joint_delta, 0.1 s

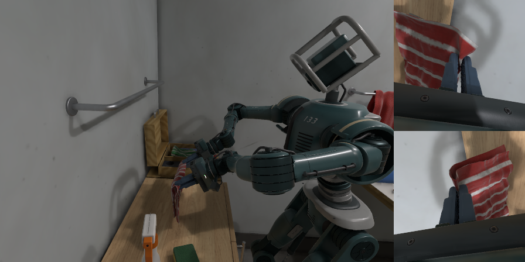R joints 80 48 -100 122 12 -65 5, 534 -137 149, 86 13 -50, -51 4 -86, 3. L joints 91 25 -112 112 19 -75 15, 552 55 151, 87 -5 -49, 49 -3 87, 7. Torso joints 392. Base. Camera 513 781 585, -2 -95 -30, -100 1 3

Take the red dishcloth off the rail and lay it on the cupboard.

R489504482523469483523503 L487500488522479478520498 B500500500
